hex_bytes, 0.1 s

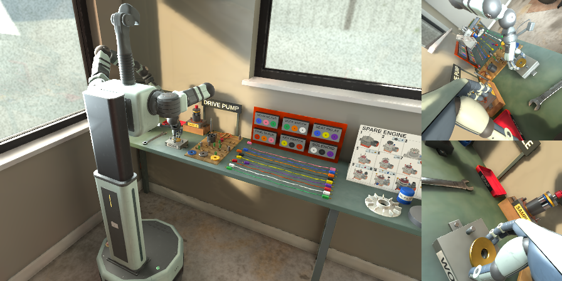R -202 817 1609, -3 100 0, 23 0 97, 49, tips 12 3 105, 20 64 105, 5 65 105, -9 36 47. L -351 625 1808, 0 100 0, -92 0 39, 81, tips 13 10 103, 18 -89 104, 3 -89 105, -11 -90 102. Base. Camera 1638, 1 46 89, 100 -2 0

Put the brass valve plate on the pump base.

8008008008008008009358037DF7FE80180E7FF800800800800800800800800800800800800000800800800800800800800800800800800800800800800
